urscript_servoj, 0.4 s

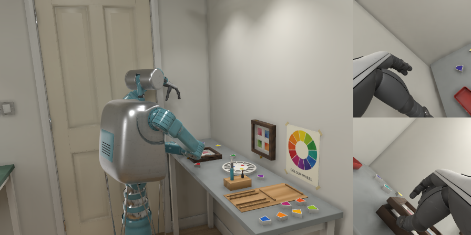R joints 57 -3 -102 95 -34 -99 95, 460 111 51, 71 6 -71, 70 6 71, 28, tips 16 17 124, 15 77 125, 6 43 75. L joints 107 60 -58 90 76 -96 26, 550 380 374, 0 0 -100, -100 0 0, 96, tips 15 12 123, 21 -106 124, 4 -106 125. Torso joints 258. Base. Camera -629 -1401 622, 55 81 -18, 82 -57 -5
servoj([1.0027, -0.0570, -1.7809, 1.6560, -0.5988, -1.7236, 1.6500]) # right
rq_move(180) # right
set_thumb([0.016, 0.017, 0.124]) # right
set_index([0.015, 0.077, 0.125]) # right
set_middle([0.006, 0.043, 0.075]) # right
servoj([1.8651, 1.0462, -1.0053, 1.5754, 1.3194, -1.6730, 0.4454]) # left
rq_move(0) # left
set_thumb([0.015, 0.012, 0.123]) # left
set_index([0.021, -0.106, 0.124]) # left
set_middle([0.004, -0.106, 0.125]) # left
set_torso([0.258])
set_base([0.000, 0.000, 0.0000])

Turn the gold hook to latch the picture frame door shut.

servoj([0.9523, -0.0619, -1.7597, 1.6515, -0.6483, -1.7158, 1.6210]) # right
rq_move(179) # right
set_thumb([0.015, 0.017, 0.124]) # right
set_index([0.014, 0.077, 0.125]) # right
set_middle([0.006, 0.043, 0.074]) # right
servoj([1.8630, 1.0461, -1.0063, 1.5751, 1.3186, -1.6711, 0.4451]) # left
set_base([0.000, 0.000, -0.0001])
